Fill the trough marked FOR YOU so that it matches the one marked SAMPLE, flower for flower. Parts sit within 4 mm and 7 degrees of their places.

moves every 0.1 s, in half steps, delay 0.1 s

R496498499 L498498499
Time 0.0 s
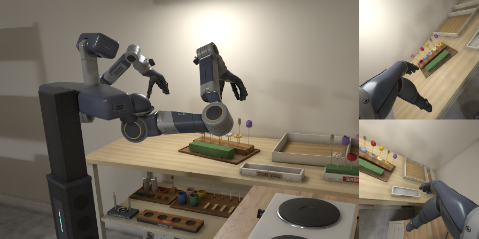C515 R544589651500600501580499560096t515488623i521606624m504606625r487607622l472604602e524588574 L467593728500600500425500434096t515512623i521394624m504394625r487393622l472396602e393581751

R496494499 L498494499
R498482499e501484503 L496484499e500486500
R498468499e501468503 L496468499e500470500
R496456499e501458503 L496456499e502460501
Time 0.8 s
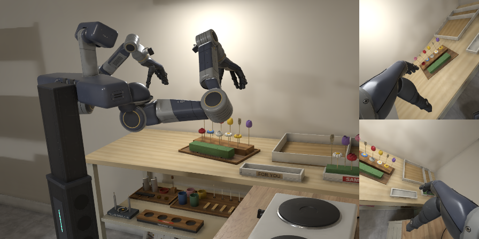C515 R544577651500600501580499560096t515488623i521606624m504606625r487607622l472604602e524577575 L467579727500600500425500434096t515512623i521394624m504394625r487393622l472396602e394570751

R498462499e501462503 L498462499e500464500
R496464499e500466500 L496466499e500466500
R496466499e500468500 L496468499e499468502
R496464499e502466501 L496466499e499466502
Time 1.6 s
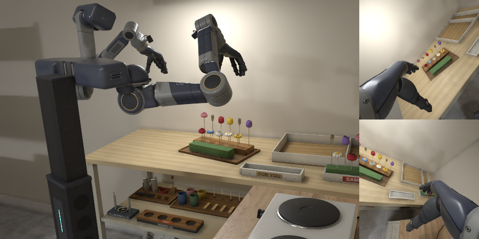C515 R544564651500600501580499560096t515488623i521606624m504606625r487607622l472604602e524563574 L467567728500600500425500434096t515512623i521394624m504394625r487393622l472396602e393555751

hold
R496496499 L496498499
hold
Le510512501
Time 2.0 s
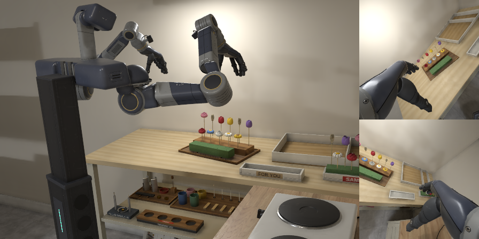C515 R544564651500600501580499560096t515488623i521606624m504606625r487607622l472604602e524563574 L467567728500600500425500434096t515512623i521394624m504394625r487393622l472396602e394556751

Le523524501
Le532532500
hold
hold
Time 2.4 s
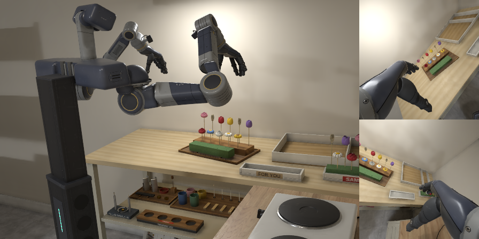C515 R544564651500600501580499560096t515488623i521606624m504606625r487607622l472604602e524563574 L467567728500600500425500434096t515512623i521394624m504394625r487393622l472396602e398560751

hold
hold
Re506510514
Re511526525
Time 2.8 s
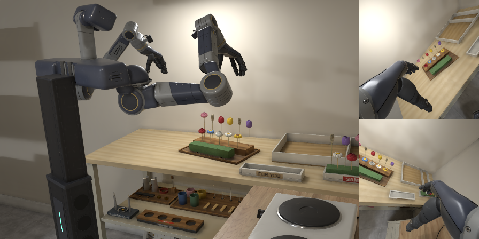C515 R544564651500600501580499560096t515488623i521606624m504606625r487607622l472604602e524563574 L467567728500600500425500434096t515512623i521394624m504394625r487393622l472396602e398561751

Re512530529
hold
hold
hold
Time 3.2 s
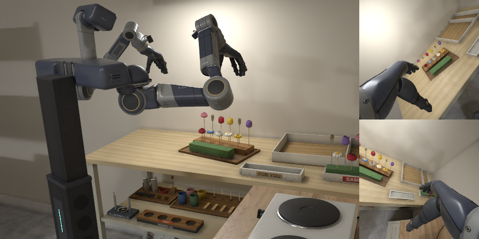C515 R544564651500600501580499560096t515488623i521606624m504606625r487607622l472604602e526567579 L467567728500600500425500434096t515512623i521394624m504394625r487393622l472396602e398561751

hold
B503496495
B510488485
B518478473
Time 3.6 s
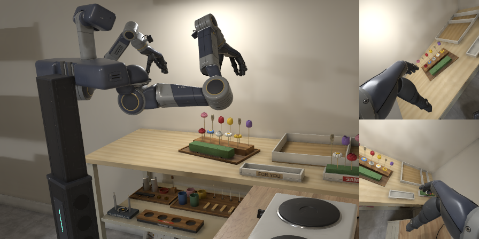C515 R544563649501600501581499559096t515488623i521606624m504606625r487607622l472604602e526567578 L468567727500600500424500435096t515512623i521394624m504394625r487393622l472396602e400561751

B525469462
B530461453
B534455447
B537452443
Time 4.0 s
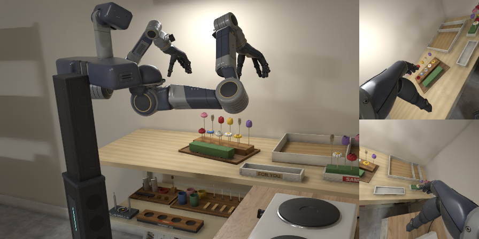C515 R566564628500600501588499548096t515488623i521606624m504606625r487607622l472604602e537568561 L500567714500600500417500445096t515512623i521394624m504394625r487393622l472396602e431561747

B537451441
B535452442
B533456447
B529462454
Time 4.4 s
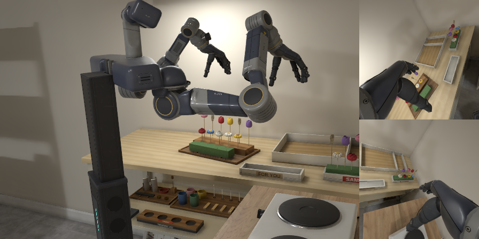C515 R590564592500600501595499532096t515488623i521606624m504606625r487607622l472604602e549567532 L541567689500600500408500460096t515512623i521394624m504394625r487393622l472396602e478561735

B524470463
B517478473
B510488485
hold
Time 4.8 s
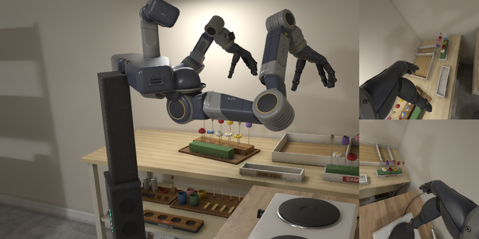C515 R602564568500600502598499522096t515488623i521606624m504606625r487607622l472604602e555567512 L563567670499600501405500470096t515512623i521394624m504394625r487393622l472396602e508561721

hold
hold
hold
hold
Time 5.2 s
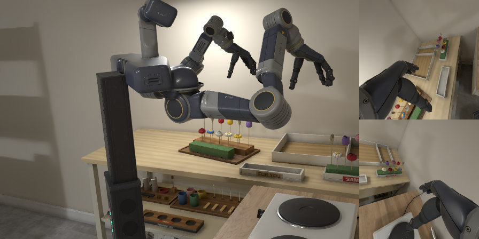C515 R600563570501600501598499522096t515488623i521606624m504606625r487607622l472604602e555567511 L561567672500600500405500470096t515512623i521394624m504394625r487393622l472396602e509561721

hold
hold
hold
hold
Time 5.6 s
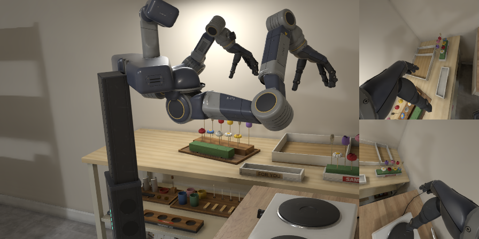C515 R601564569500600501598499521096t515488623i521606624m504606625r487607622l472604602e555567511 L563567670500600500404500470096t515512623i521394624m504394625r487393622l472396602e510561720

hold
hold
Li498500500m500512501r500507501l500501501
Li496500500m500543488r500533498l502518507
